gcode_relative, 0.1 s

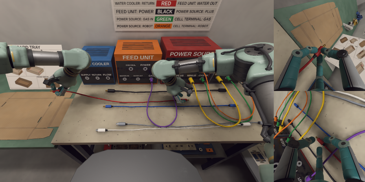R 526 -257 68, 4 -64 -76, -5 76 -65, 28, tips 0 -22 147, 19 11 147, -19 11 147. L 516 398 129, -2 71 -70, -2 70 71, 12, tips 0 13 144, 13 -6 145, -13 -6 145. Base. Head 0 45. Camera 109 1 528, 71 0 -71, 0 -100 0

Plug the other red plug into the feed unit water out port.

T1 G91 G1 X0.0 Y0.0 Z0.0 A0.0 B0.0 C0.0 S28.6
T2 G91 G1 X0.0 Y0.0 Z0.0 A0.0 B0.0 C0.0 S0.0
